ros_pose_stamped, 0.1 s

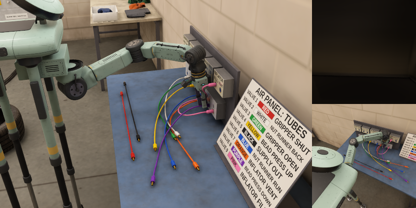R 816 -164 75, 18 1 -98, 3 -100 0, 14. Base. Camera 395 -1401 800, 14 86 -49, 98 -18 -4
pose: {position: {x: 0.8156, y: -0.1642, z: 0.0752}, orientation: {x: -0.996, y: -0.013, z: -0.091, w: 0.003}}
gripper: {position: 0.0138}
base: {forward: 0.0000, left: 0.0000, turn_left: 0.000}

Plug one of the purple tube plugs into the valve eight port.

pose: {position: {x: 0.8235, y: -0.1636, z: 0.0732}, orientation: {x: -0.995, y: -0.013, z: -0.098, w: 0.001}}
gripper: {position: 0.0000}
